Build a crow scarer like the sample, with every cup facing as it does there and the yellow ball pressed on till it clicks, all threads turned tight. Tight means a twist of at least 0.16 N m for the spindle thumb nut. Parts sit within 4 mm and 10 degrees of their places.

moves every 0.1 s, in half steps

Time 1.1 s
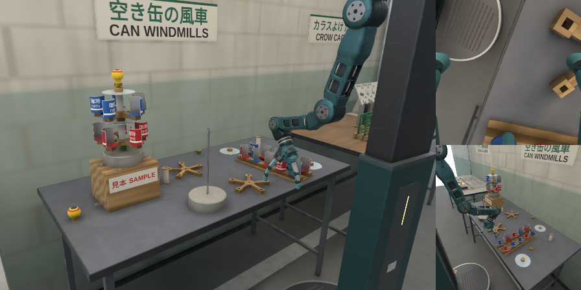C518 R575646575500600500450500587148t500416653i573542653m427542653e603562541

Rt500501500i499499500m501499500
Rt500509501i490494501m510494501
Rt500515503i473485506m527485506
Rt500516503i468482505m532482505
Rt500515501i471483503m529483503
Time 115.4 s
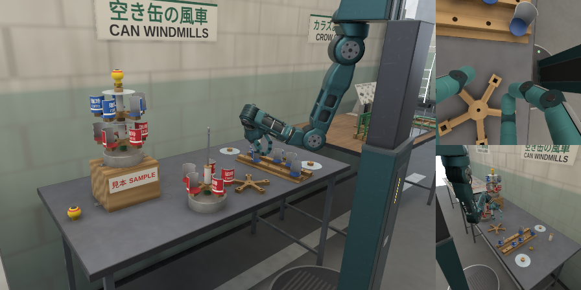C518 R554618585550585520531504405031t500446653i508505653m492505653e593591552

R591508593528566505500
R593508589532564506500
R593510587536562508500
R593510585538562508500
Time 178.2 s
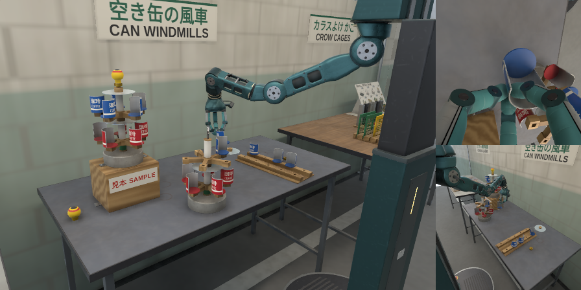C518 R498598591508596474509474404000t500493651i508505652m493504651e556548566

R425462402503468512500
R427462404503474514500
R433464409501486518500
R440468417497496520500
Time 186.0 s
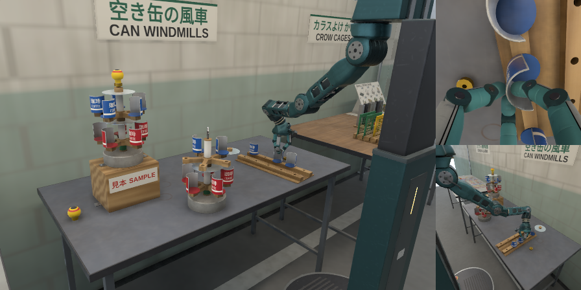C518 R585641653500600500400500495006t500488652i510506653m491505653e597566595

Rt500504501i495497500m505497500
Rt500504500i499500499m501499499
Rt500502499i495497497m504498498
Rt500505496i490494494m509495494
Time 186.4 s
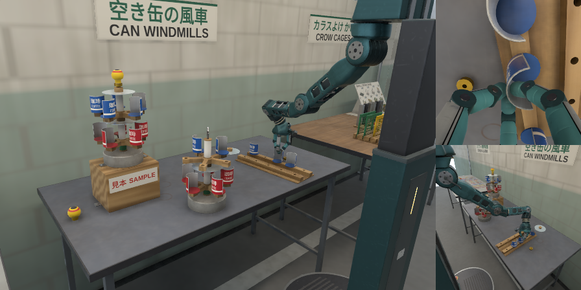C518 R585641653500600500400500495003t500491653i510506653m492505653e597566595

Rt500508494i484491490m514492491
Rt500509495m514492491
R500500500
Rm513493492
Rm513493492
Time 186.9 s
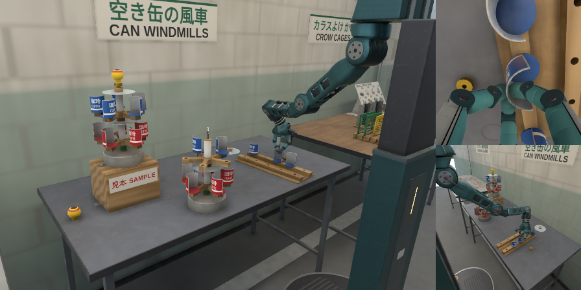C518 R585641653500600500400500495000t500492651i508505652m494504652e597566595

Rm513493492
hold
R500488500
R500468500
R488452497498496502500
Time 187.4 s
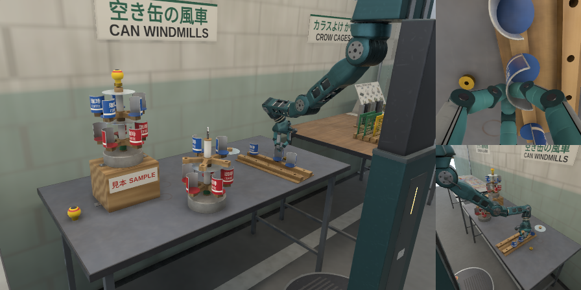C518 R585636653500600500400500494000t500492651i508505652m494504652e598567595

R465444490494492504500
R435444479491488511500
R406448471489482517500
R386454464487480521500
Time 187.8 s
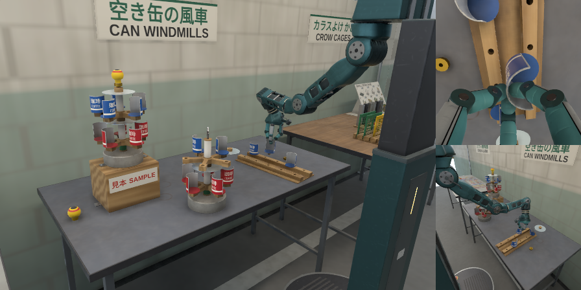C518 R569625648491599493402490484000t500492651i508505652m494504652e594566593

R380460458487480521500t500507496m513494492
R380466456489484523500m513494492
R379468454491490523500m513494492
R381470450491498523500m513494492
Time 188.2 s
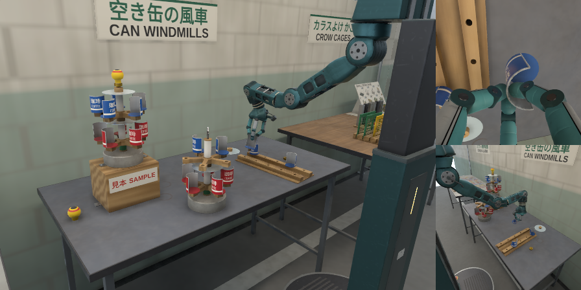C518 R543618638477596484407474476000t500492651i508505652m494504652e584560593

R381470448493504522500m513494492
R383470444493510522500m513494492
R385470442493518520500i485492491m514494492
R389470438491526519500m514494492
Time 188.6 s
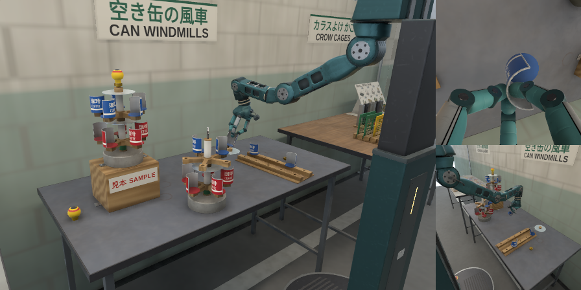C518 R518611626461591483410459487000t500492651i508505652m494504652e574554589

R390468434489534517500i485492490m514495492
R392466430487542513500i485492490m514495492
R396462425486550509500i485492490m514495492
R401460417484556507500i485493491m514495492
